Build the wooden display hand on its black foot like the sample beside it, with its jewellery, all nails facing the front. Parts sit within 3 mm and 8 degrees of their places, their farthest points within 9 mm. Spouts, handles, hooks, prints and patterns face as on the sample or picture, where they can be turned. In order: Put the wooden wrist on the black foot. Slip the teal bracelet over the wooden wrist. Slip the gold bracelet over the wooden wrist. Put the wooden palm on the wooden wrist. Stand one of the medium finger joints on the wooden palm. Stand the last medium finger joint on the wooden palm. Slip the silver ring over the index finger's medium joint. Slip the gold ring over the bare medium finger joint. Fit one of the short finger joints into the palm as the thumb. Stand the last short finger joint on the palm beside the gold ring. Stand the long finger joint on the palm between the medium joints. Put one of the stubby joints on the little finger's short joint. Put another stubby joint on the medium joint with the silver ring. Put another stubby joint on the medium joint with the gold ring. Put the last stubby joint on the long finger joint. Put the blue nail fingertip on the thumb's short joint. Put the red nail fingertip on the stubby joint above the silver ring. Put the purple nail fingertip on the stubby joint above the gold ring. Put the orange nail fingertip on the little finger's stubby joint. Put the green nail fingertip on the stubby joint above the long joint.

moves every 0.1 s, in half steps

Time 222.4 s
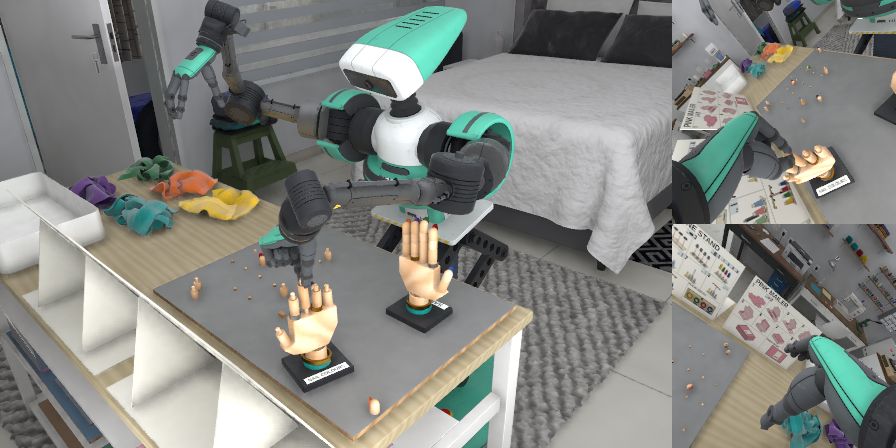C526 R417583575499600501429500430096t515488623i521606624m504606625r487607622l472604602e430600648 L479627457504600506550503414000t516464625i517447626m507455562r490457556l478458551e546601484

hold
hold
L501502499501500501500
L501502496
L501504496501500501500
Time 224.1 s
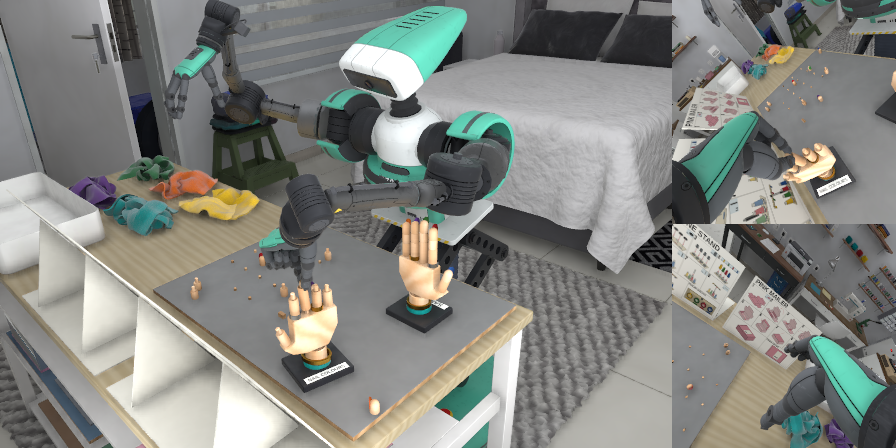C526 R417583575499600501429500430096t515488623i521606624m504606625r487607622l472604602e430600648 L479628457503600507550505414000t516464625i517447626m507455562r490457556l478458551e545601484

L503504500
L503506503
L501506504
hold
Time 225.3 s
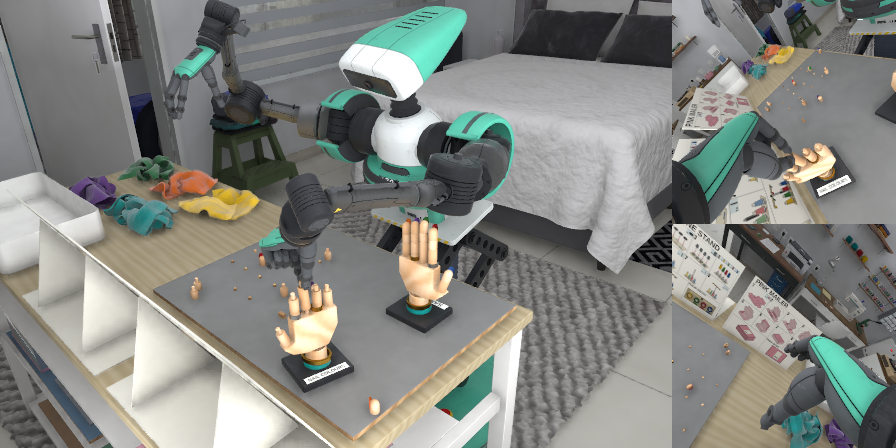C526 R417583575499600501429500430096t515488623i521606624m504606625r487607622l472604602e429600648 L479628457503600507550505414000t516464625i517447626m507455562r490457556l478458551e545601484

L501496501
hold
hold
hold
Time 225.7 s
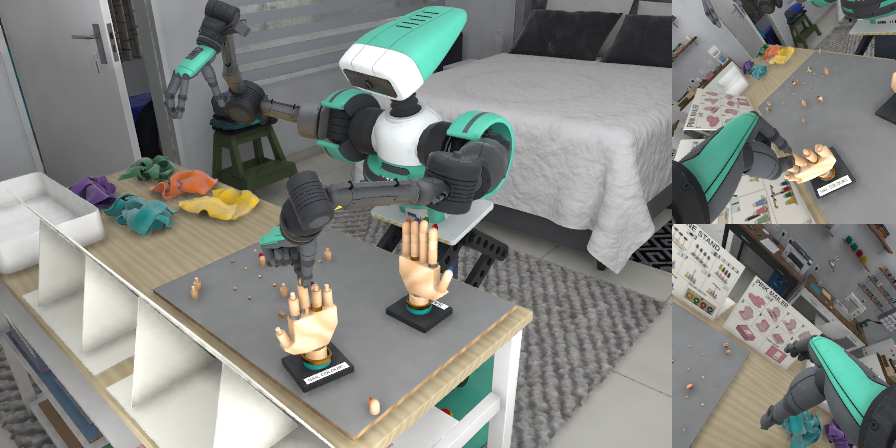C526 R417583575499600501429500430096t515488623i521606624m504606625r487607622l472604602e430600648 L479627457503600507550505414000t516464625i517447626m507455562r490457556l478458551e545601484

hold
hold
L503502503499500501500
L503506503497500503500
L504510501t501489496
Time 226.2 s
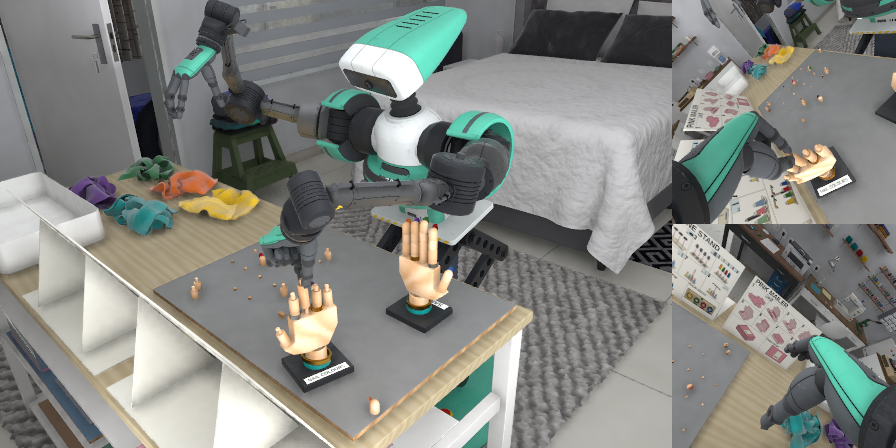C526 R417583576499600501429500430096t515488623i521606624m504606625r487607622l472604602e430600648 L479627457502600506550504414000t516464625i517447626m507455562r490457556l478458551e547601483

L501512501
L500514500
L500502500
hold
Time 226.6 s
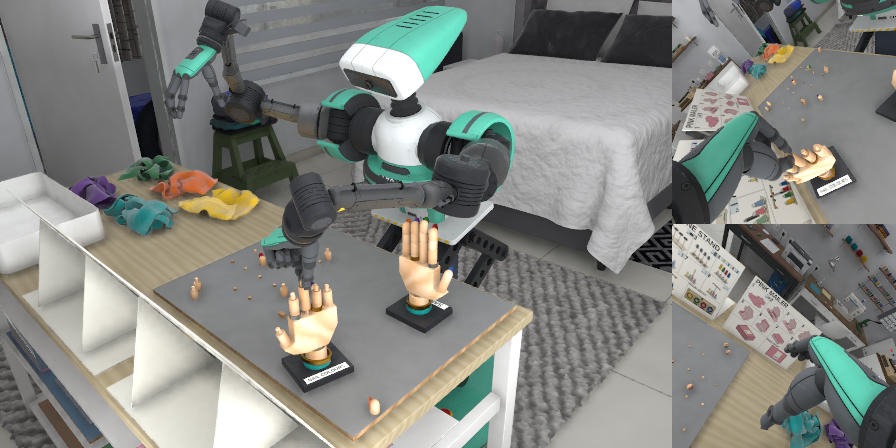C526 R417583576499600501429500430096t515488623i521606624m504606625r487607622l472604602e430600648 L479628457502600506550504414000t516463624i517447626m507455562r490457556l478458551e548602483

hold
hold
hold
hold
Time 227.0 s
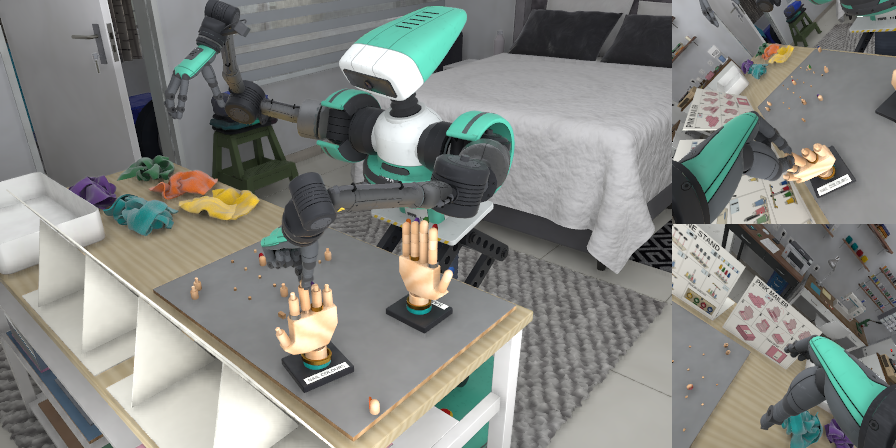C526 R417583575499600501429500430096t515488623i521606624m504606625r487607622l472604602e429600648 L479628457502600506550504414000t516463624i517447626m507455562r490457556l478458551e548602483

L503502500500500503500t501488496i501512496m500500501
L504504501t502482493i502518492
L504510501500500503500t503481493i503519492
L504518501i502519492
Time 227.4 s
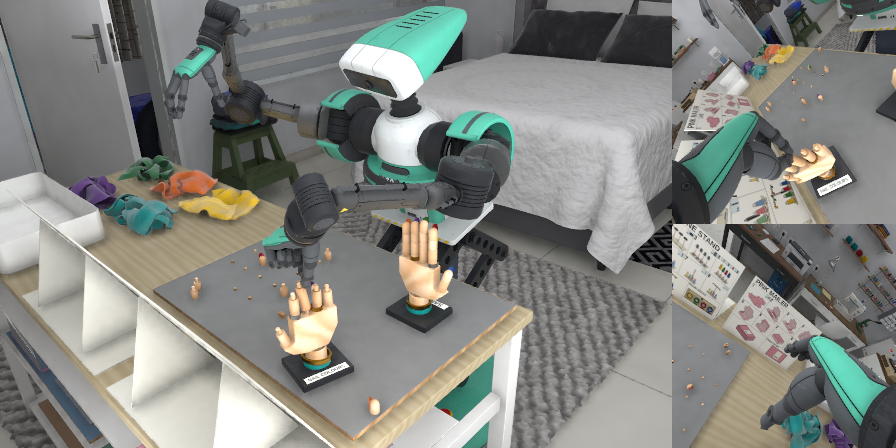C526 R417583576499600501429500430096t515488623i521606624m504606625r487607622l472604602e430600648 L479629457500600506550505414000t515459623i519451625m507455563r490457556l478458551e550603482

L501522501t502491497i500510496m500500499
L500522500t502492498i502509497
L499520499t502495499i501506498
L500518500i500507497
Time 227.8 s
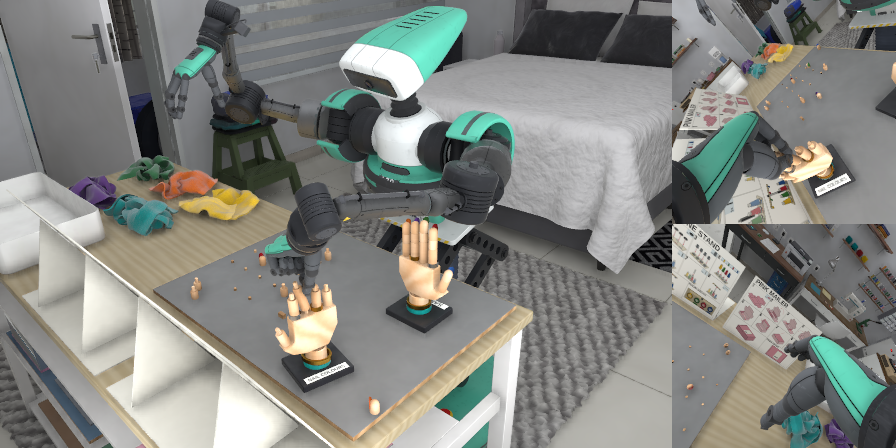C526 R417583575499600501429500430096t515488623i521606624m504606625r487607622l472604602e430600648 L480632457500600506550505414000t514460624i518451625m507455562r490457556l478458551e551605481

L500514500t502492498i501508497
L500506500t502490497i501510496
L499492499t502488496i502512496
L499480499t502486495i502514494
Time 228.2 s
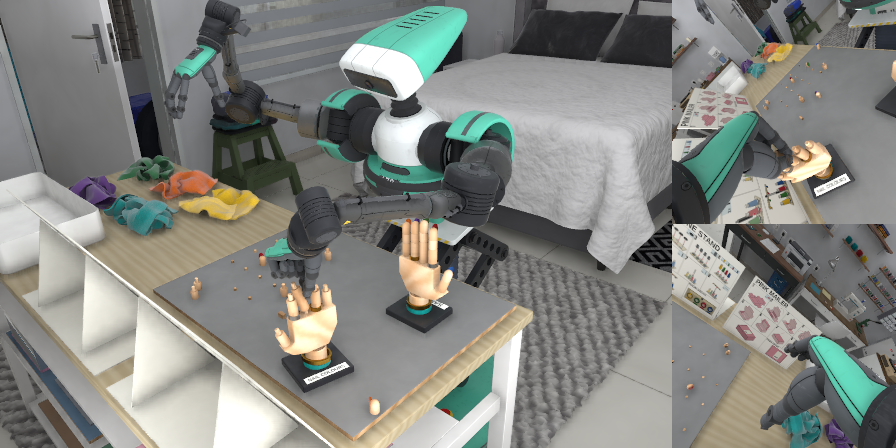C526 R417583575499600501429500430096t515488623i521606624m504606625r487607622l472604602e430600648 L480633457500600506550505414000t514460624i517451625m507455562r490457556l478458551e552605481

L499482501t503484494i503516493
Lt503488497i499508497m500500501r500501500
Lt503488496i497506497m500500502r500501501
Lt504489497i499507497l501501501
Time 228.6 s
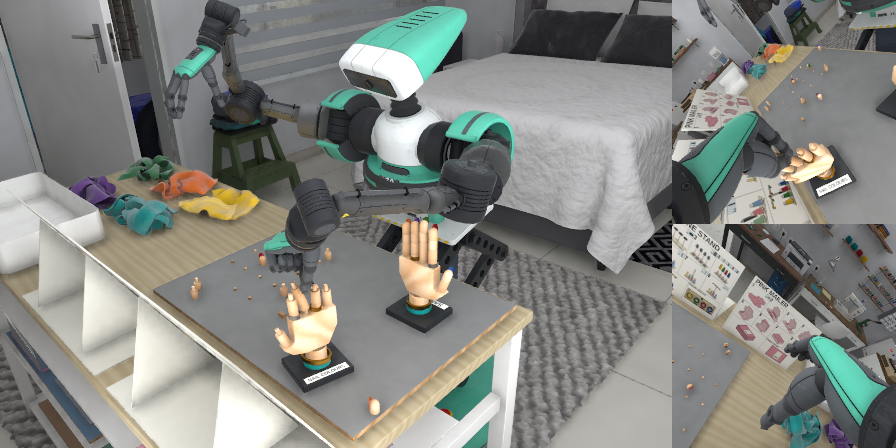C526 R417583576499600501429500430096t515488623i521606624m504606625r487607622l472604602e430600648 L480630457500600506550505414000t511459624i518452625m507455563r490457556l478458551e551604481

Lt506481493i503518491m500501502r500500502l501501502
Lm500500501r500500501l500500501
Lm500500499r500500499l500499499
L500500500t507486495i503513494m499500500r499500500l500500499
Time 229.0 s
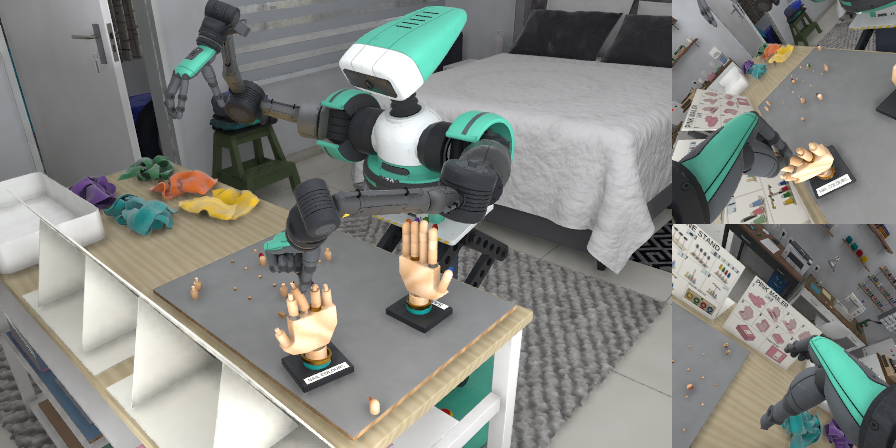C526 R417583575499600501429500430096t515488623i521606624m504606625r487607622l472604602e429600648 L480630457500600506550505414000t510458623i517454624m507455564r490458557l478458552e551604481

L501500501t505500499i500497500m500501504r500501502l501502502
L501500501t505514501i499478503m500500506r500502507l501503505
L501500501t504518501i499477502m500500506r500501504l501502506
L500496500i499482501m500500506r500500502
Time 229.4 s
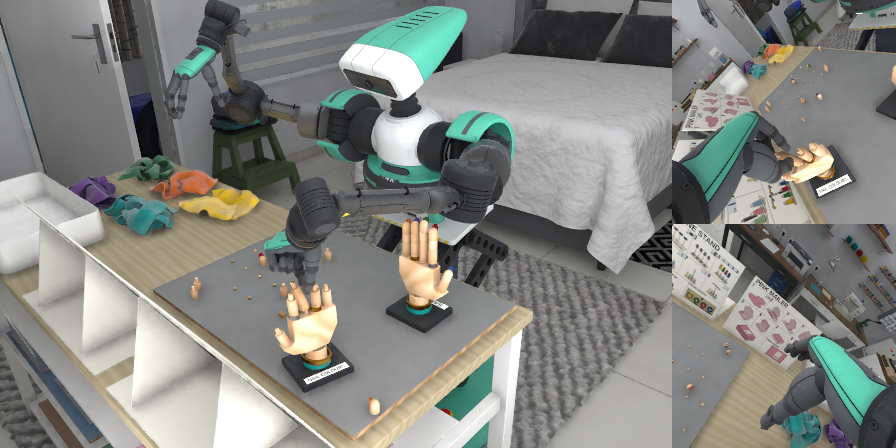C526 R417583575499600501429500430096t515488623i521606624m504606625r487607622l472604602e430600648 L480630457500600506550505414002t513466624i517441626m507456569r490459562l479461555e551604481

L500488500i499493499m500500502r500500502l500500503
L501482501m500500502
L501476501t501500500i499500500r500500502
L500474500r500500502
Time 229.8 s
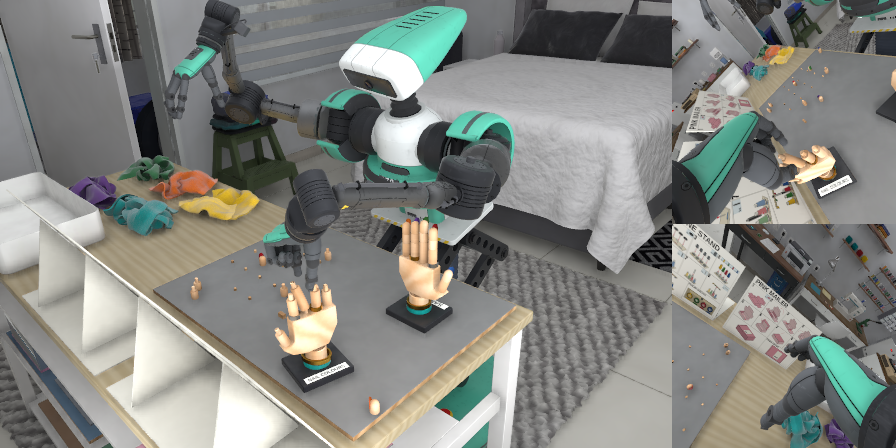C526 R417583575499600501429500430096t515488623i521606624m504606625r487607622l472604602e430600648 L480626457500600506550505414019t514477624i515429626m506456573r490459564l479461559e549602482

L500476500m500500501
L500486503
L501496501
hold
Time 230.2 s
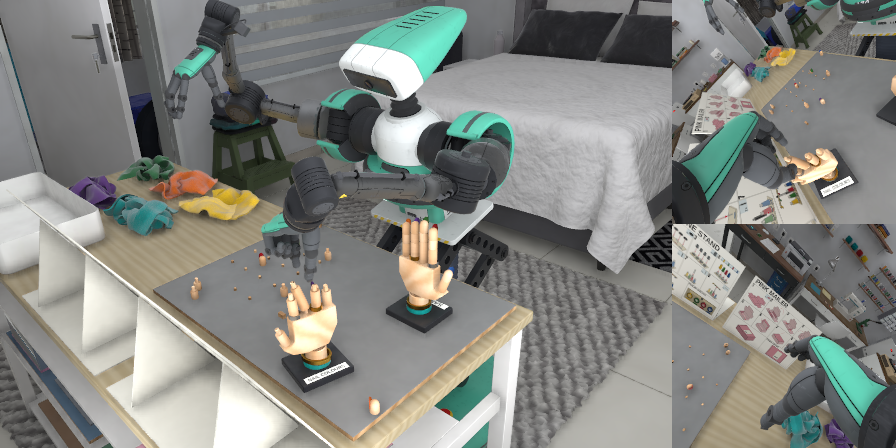C526 R417583576499600501429500430096t515488623i521606624m504606625r487607622l472604602e430600648 L479622457500600506550505414019t515476624i515429626m507456574r490459566l479461559e548600483

hold
L500502500
L494504500499500490500
L490506501499500482500
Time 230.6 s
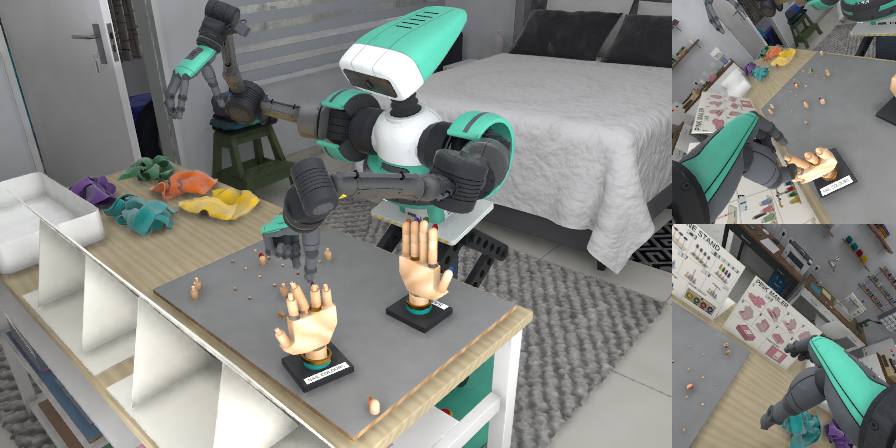C526 R417583575499600501429500430096t515488623i521606624m504606625r487607622l472604602e429600648 L480622457500600506550505414019t515476624i515429626m507456574r490459566l479461559e545599484

L490502504497500483500
hold
hold
hold
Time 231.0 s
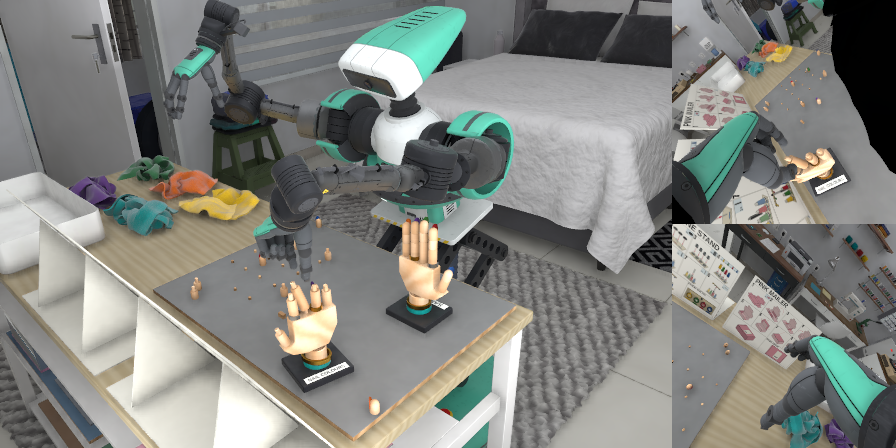C526 R416583576499600501429500430096t515488623i521606624m504606625r487607622l472604602e429600648 L478623457510599505551500414019t515476624i515429626m507456574r490459566l479461559e536597490

hold
hold
hold
hold
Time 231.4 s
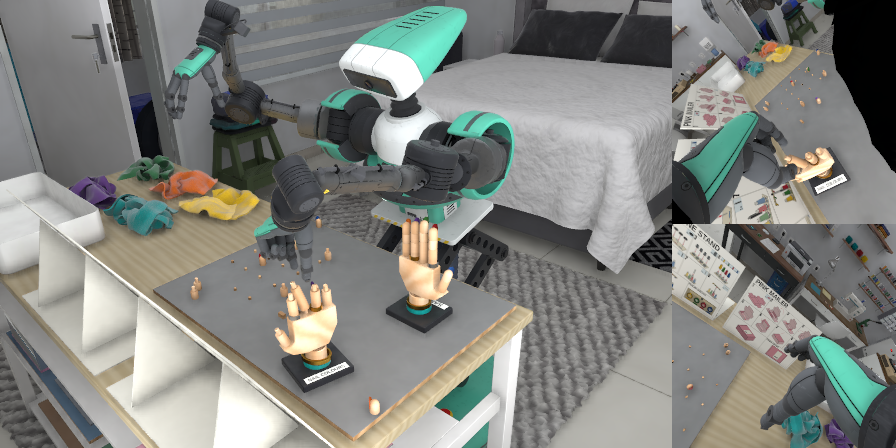C526 R417583575499600501429500430096t515488623i521606624m504606625r487607622l472604602e430600648 L478623457510599505550499414019t515476624i515429626m507456574r490459566l479461559e536597490

L494508503492500500500
L487512504482502501500
L484514504477502500500
L484512504480502500500
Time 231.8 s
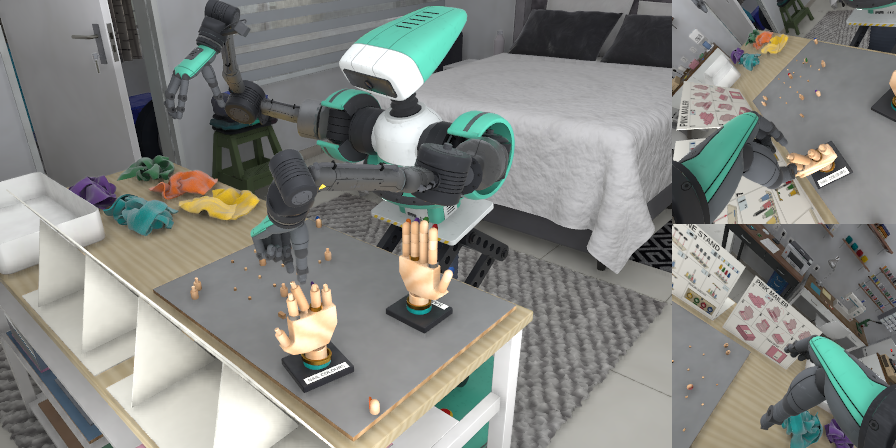C526 R417583575499600501429500430096t515488623i521606624m504606625r487607622l472604602e430600648 L476624457510599495550490414019t515476624i515429626m507456574r490459566l479461559e541598487

L490508504487502501500
hold
hold
hold
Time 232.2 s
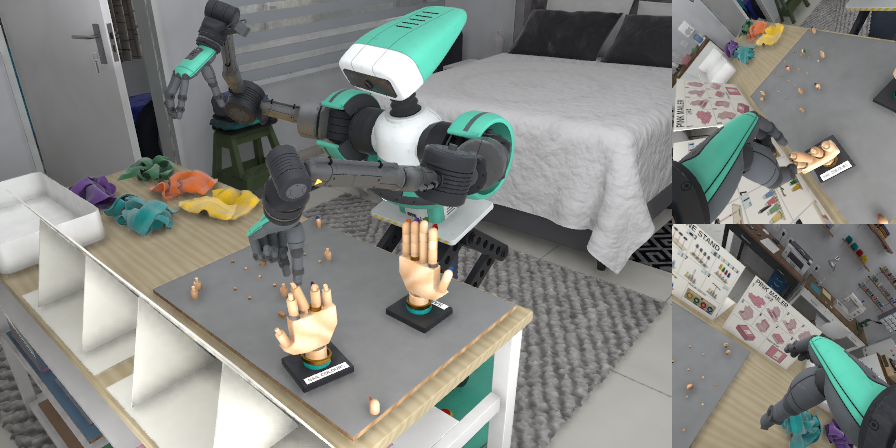C526 R417583575499600501429500430096t515488623i521606624m504606625r487607622l472604602e429600648 L475625457509599489549486414019t515476624i515429626m507456574r490459566l479461559e543598486

L500512500499500499500t500497500i500505500
L500522500t500495500i500507500
L500522500t500495500i500507500
L500516500t500496500i500507500
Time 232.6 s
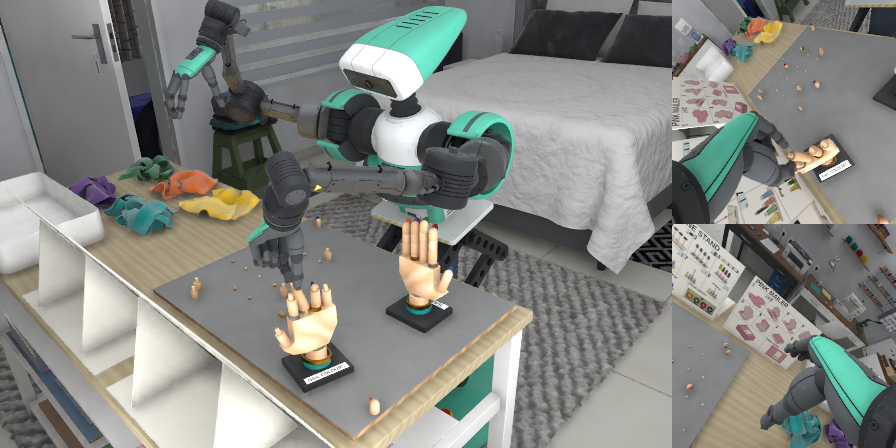C526 R417583575499600501429500430096t515488623i521606624m504606625r487607622l472604602e430600648 L475628457510599488549485414011t515472624i515436626m507456574r490459566l479461559e544599485

L500510500t500496500i501507500
L501508501t500496500i501507499
Lt500496500i501508499
Lt500495500i500502499
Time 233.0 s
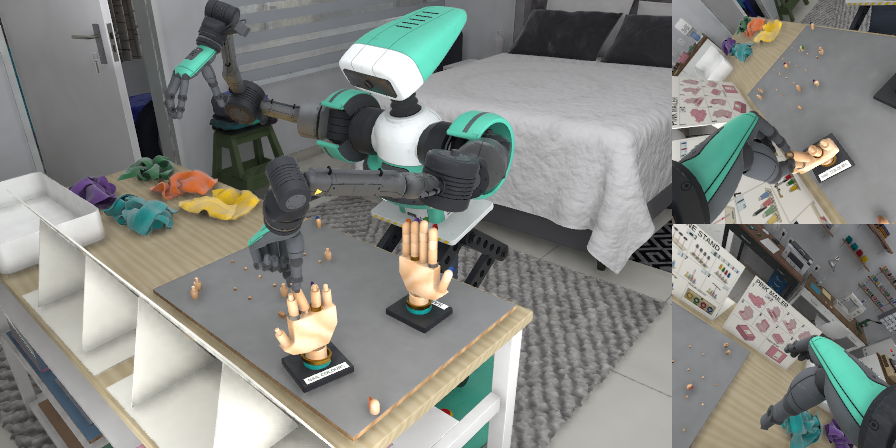C526 R417583576499600501429500430096t515488623i521606624m504606625r487607622l472604602e430600648 L474629457510599488549485414003t515468624i516443626m506456574r490459566l479461559e544600485

Lt500499500i500502500
Lt501496498i501506498m500500499r500500499
Lt501494497i502508497m500500497r500500497l501499498
Lt501492498i502509497
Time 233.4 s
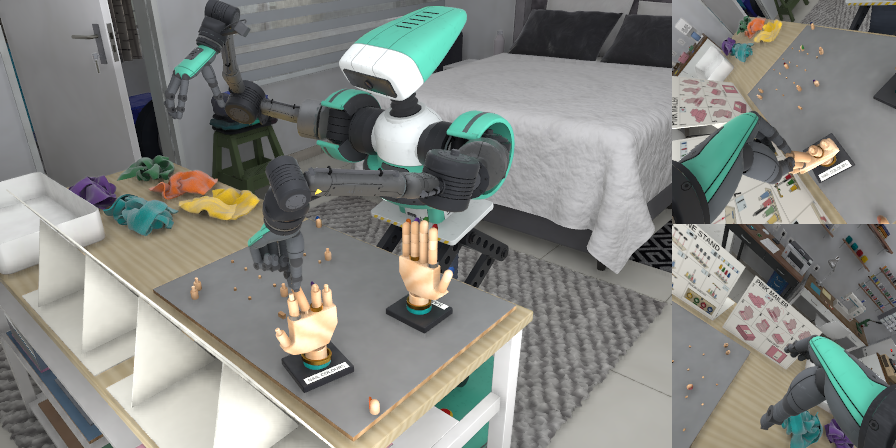C526 R417583575499600501429500430096t515488623i521606624m504606625r487607622l472604602e430600648 L474629457510599488549485414000t515466624i517447625m507456572r490459564l479461558e544600485

Lt500491498i501508497m500500497r500500497l501500497
Lm500500497r500500497l500500498
Li501508497m500500497l500500498
L504502499506500503500t501491497m500500497r500500497l500500498
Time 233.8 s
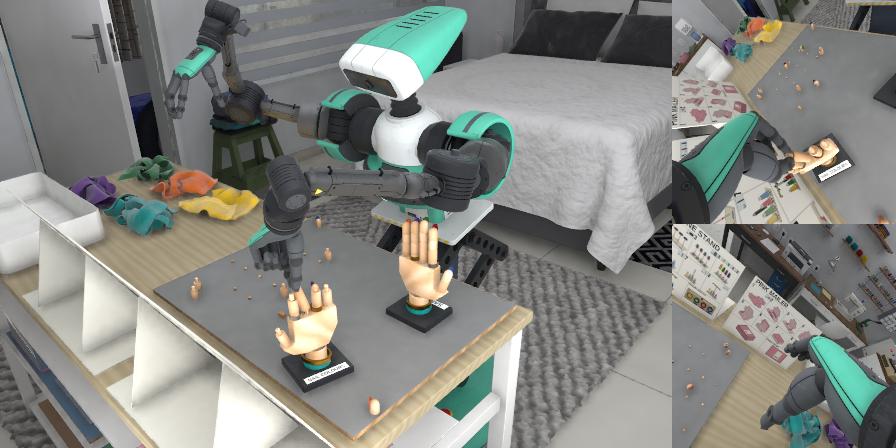C526 R417583576499600501429500430096t515488623i521606624m504606625r487607622l472604602e430600648 L475629457510599488549485414000t515465624i516447625m507456569r490459561l479461555e544600485

L510502499510498507500
L514502497511498509500m500500497r500499497l501499498
L514502497511500509500
L511502497513500507500t501492498m500500497r500499498l500499498
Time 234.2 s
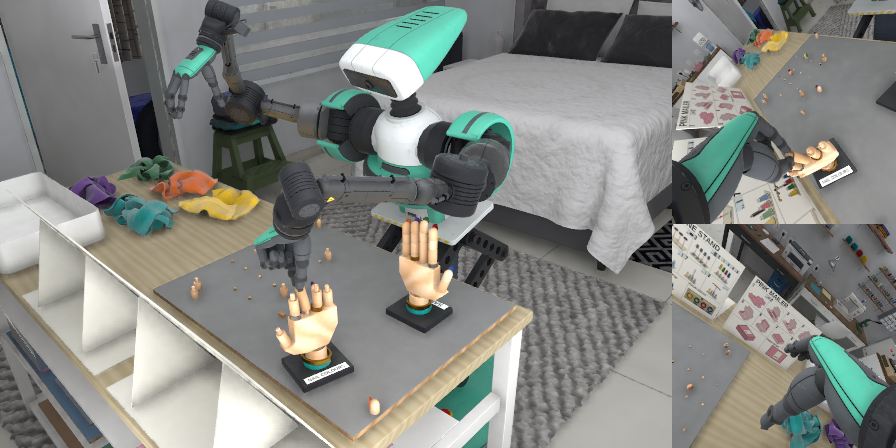C526 R417583576499600501429500430096t515488623i521606624m504606625r487607622l472604602e429600648 L477629457504600497550495414000t515465624i516446625m507456565r490459558l479460553e547602483

L511502497513500507500
L511504497513500507500
L513504499511500509500m500499498r499499499l500499499
L508504500
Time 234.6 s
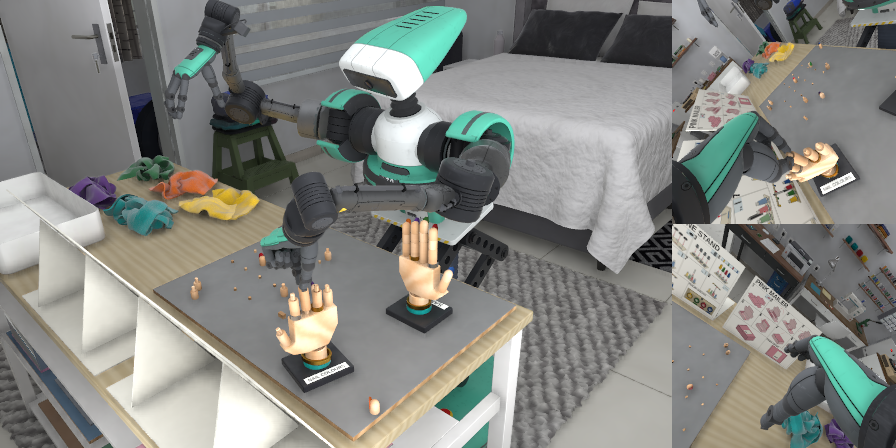C526 R417583576499600501429500430096t515488623i521606624m504606625r487607622l472604602e430600648 L479629457498600505550505414000t514465624i516446625m507455563r490458557l478459552e549604482

hold
hold
L499504501501500499500
hold
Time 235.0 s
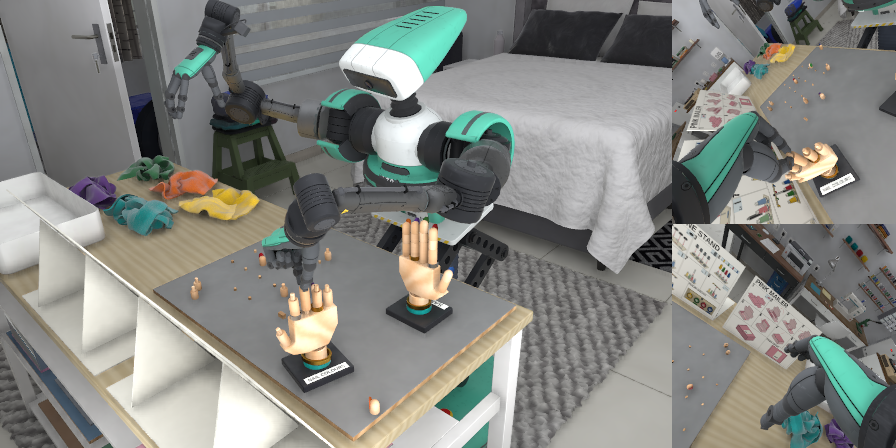C526 R417583576499600501429500430096t515488623i521606624m504606625r487607622l472604602e430600648 L479629457498600505550505414000t514465624i516447625m507455562r490458556l478458551e550604482

hold
L501504501501500501500t503490497i502511497
L503506503500500503500t503484495i503516494m500500501
L503512503t503483494i503517493
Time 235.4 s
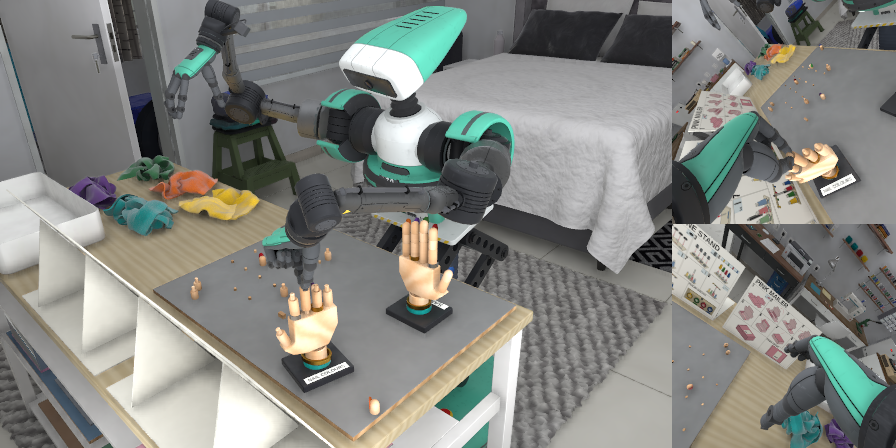C526 R417583576499600501429500430096t515488623i521606624m504606625r487607622l472604602e430600648 L479629457497600505550506414000t515464624i518447626m507455563r490458556l478458551e551604481

L501520501t503482494i503518492
L500526500
L499530499
L500534497
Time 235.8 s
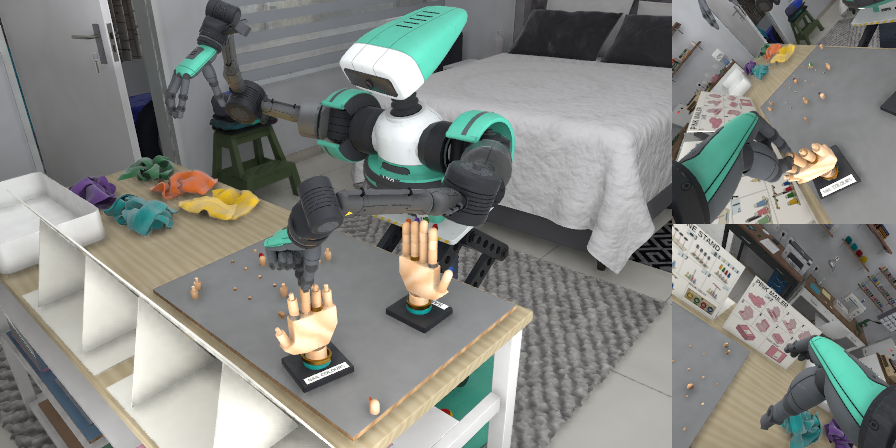C526 R417583576499600501429500430096t515488623i521606624m504606625r487607622l472604602e430600648 L479630457496600505550506414000t514464624i516447625m507455563r490458556l478458551e552605481

L500538497
hold
hold
L497518497
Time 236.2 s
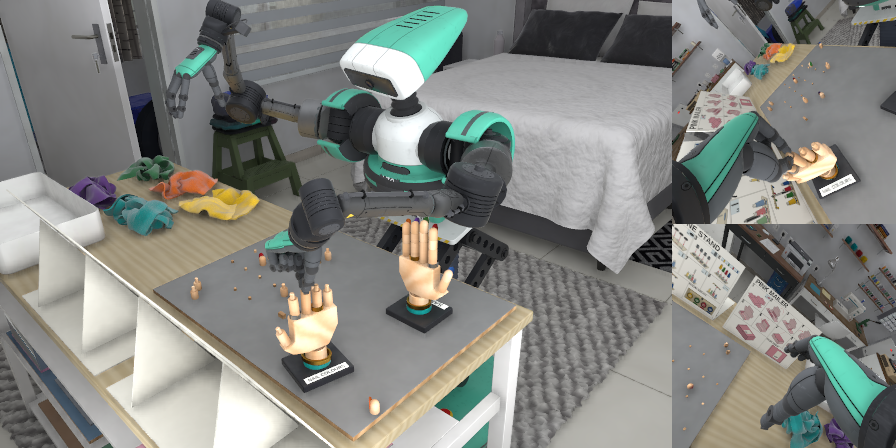C526 R417583576499600501429500430096t515488623i521606624m504606625r487607622l472604602e430600648 L479631458496600505550506414000t514464624i516447625m507455563r490458556l478458551e553606480

L497506497
L497504497
hold
Lt502483494m500500499r500499499
